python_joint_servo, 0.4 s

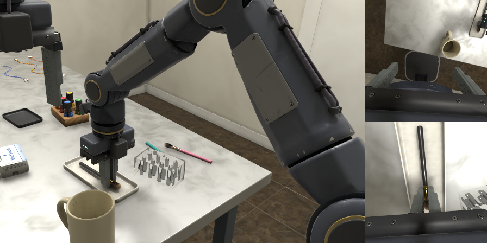R joints -1 47 -11 80 -15 51 5, 563 -268 838, 3 0 -100, -5 -100 0, 8. L joints -38 34 3 67 -17 92 42, 446 -19 1123, 0 0 -100, 0 -100 0, 110. Torso joints 483. Camera 64 159 1294, 53 -74 -43, -79 -61 7
right.servo_j([-0.019, 0.819, -0.201, 1.391, -0.258, 0.886, 0.093])
right.gripper.move(0.008)
left.servo_j([-0.660, 0.594, 0.046, 1.177, -0.292, 1.602, 0.726])
left.gripper.move(0.110)
torso.move(0.483)

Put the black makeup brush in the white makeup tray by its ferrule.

right.servo_j([-0.018, 0.819, -0.200, 1.390, -0.257, 0.888, 0.092])
right.gripper.move(0.030)
